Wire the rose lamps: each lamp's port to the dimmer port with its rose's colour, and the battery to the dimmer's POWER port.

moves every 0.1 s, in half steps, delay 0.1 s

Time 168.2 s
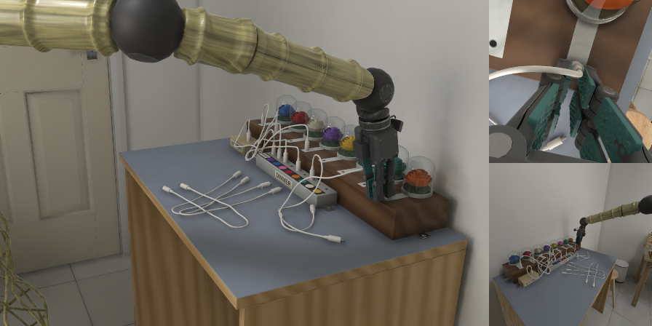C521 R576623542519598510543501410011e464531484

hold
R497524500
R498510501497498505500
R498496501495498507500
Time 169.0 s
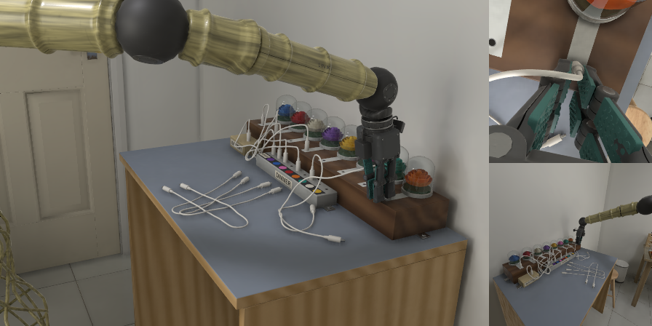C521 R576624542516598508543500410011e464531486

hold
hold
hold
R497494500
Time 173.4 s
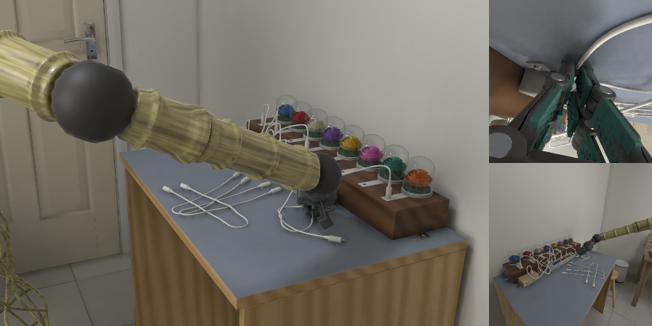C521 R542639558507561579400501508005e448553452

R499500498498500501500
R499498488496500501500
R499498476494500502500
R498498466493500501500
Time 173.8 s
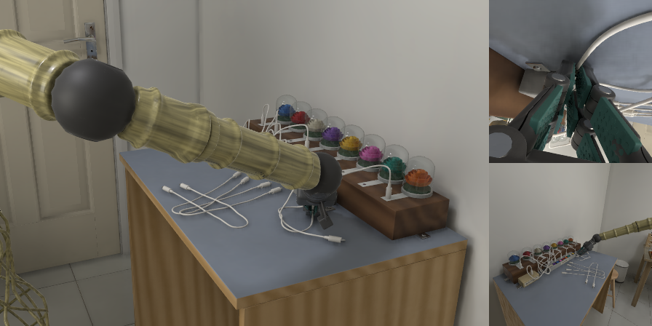C521 R542639557507562578400500508005e448552452

R498498466493500501513
R500498480
R499498496497500500500
R498500501
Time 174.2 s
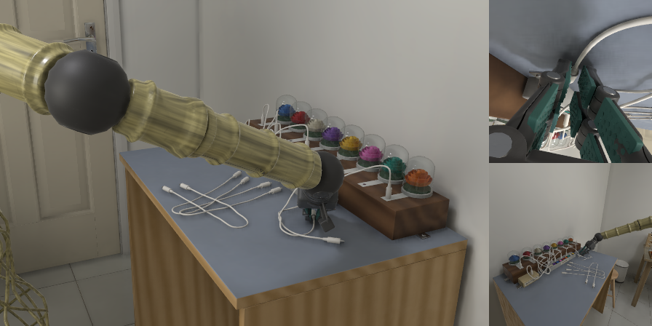C521 R542639551506565575400500508019e447549449

R500500503
R501498514493500501500
R501498524488500501500e518480524
R500502526490500500500e512486519
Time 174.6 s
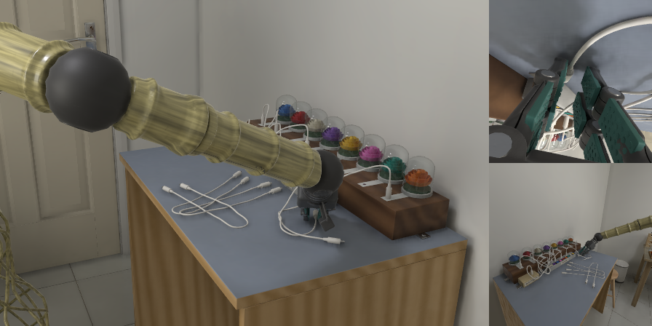C521 R542639552506567574400500509019e448547450

R498506514
R498504504
hold
R498504501500500500491
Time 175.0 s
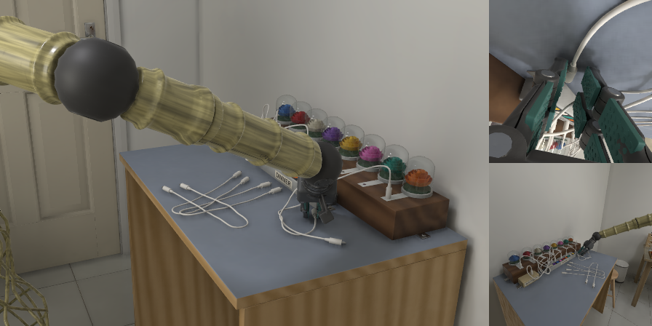C521 R542639555506570571400500509019e450546453

R498504501500500500491
R498504501500500500491
R501504502500500500495
R501504502500500500495
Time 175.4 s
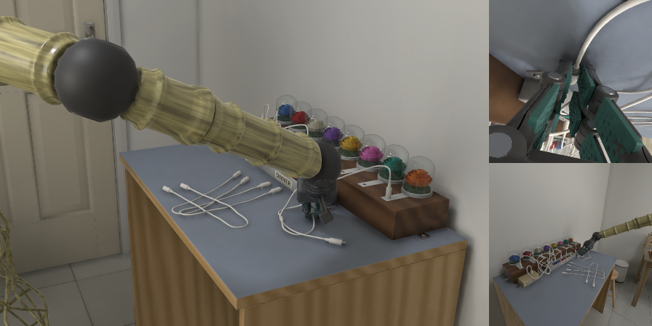C521 R542639555506570571400500509010e450546453

hold
hold
hold
R503502495500504500500
R507498489500510500500
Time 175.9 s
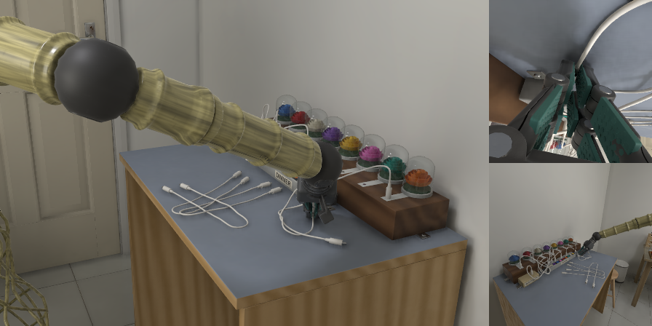C521 R542639555506570571400500509005e450546453

R509498485500514500500
R509498485500514500530
R505498491
hold
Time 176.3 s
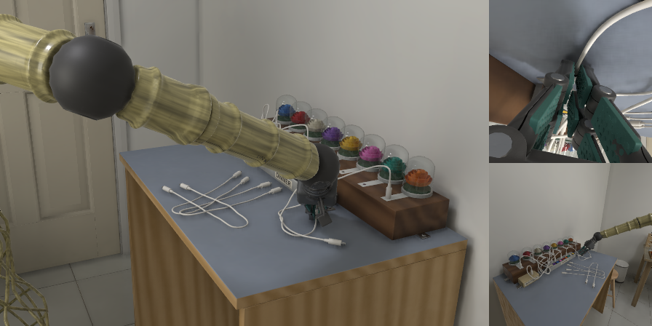C521 R544639552513570570402500518012e449544451

hold
hold
R501496507
R500492513
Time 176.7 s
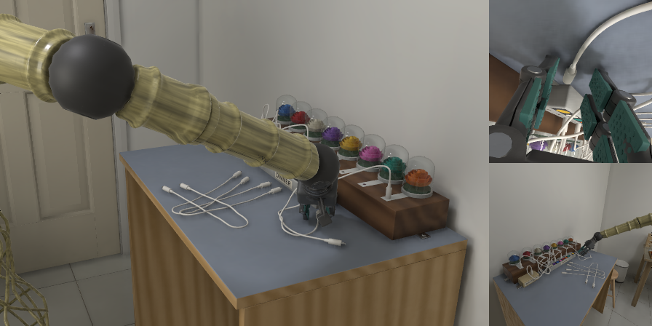C521 R544639552513570570402500518036e448544451

hold
hold
hold
hold
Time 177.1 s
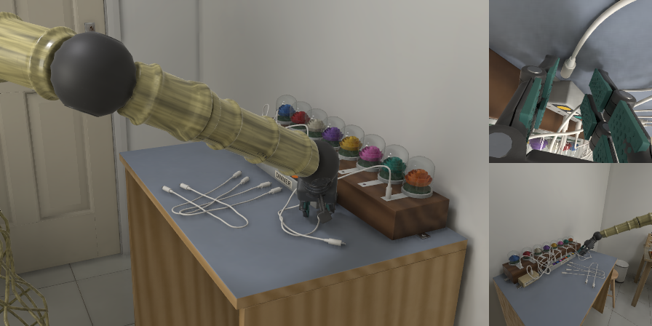C521 R544638553513570570402500518036e449543451

hold
R508500507500502500488
R514504512500504500500
R511508511
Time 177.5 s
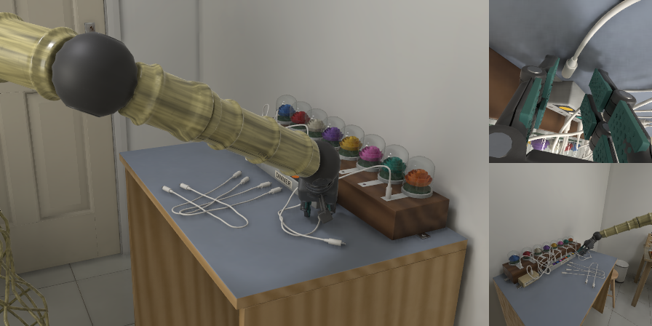C521 R545638554514570570402500519031e449543452

R503508508
R499506506
hold
hold
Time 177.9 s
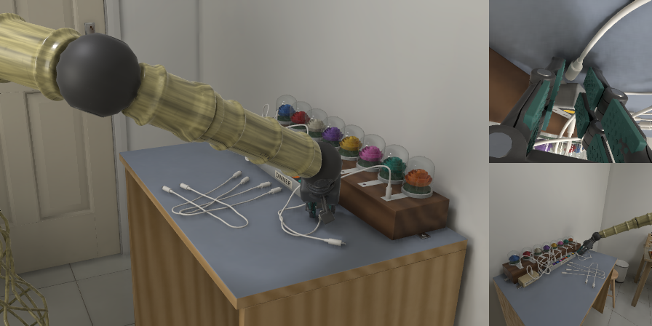C521 R546639555514570570402500520024e450544454

R498506504498500501490
R498506504500500500490
R498506504500500500480
hold
